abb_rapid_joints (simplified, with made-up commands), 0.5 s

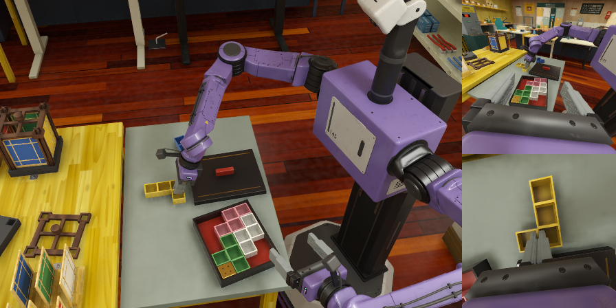R joints 98 41 71 95 52 82 48, 598 -196 26, 33 -8 -94, -24 -97 0, 4. L joints 161 66 6 100 39 -85 93, 471 262 254, 7 -98 -19, -99 -4 -12, 94. Torso joints 681. Base. Camera 818 673 1090, -30 -63 -72, -90 43 0
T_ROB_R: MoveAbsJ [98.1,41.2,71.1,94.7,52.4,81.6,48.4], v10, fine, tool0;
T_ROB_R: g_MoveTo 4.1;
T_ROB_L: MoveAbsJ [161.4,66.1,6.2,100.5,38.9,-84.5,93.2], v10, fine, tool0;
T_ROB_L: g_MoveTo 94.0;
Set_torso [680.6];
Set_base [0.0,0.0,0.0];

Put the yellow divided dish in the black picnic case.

T_ROB_R: MoveAbsJ [102.6,42.4,74.5,96.3,54.7,87.0,40.2], v150, fine, tool0;
T_ROB_R: g_MoveTo 0.1;
T_ROB_L: MoveAbsJ [161.3,66.1,6.3,100.5,38.8,-84.5,93.1], v10, fine, tool0;
Set_torso [681.6];
Set_base [-0.1,0.0,0.0];
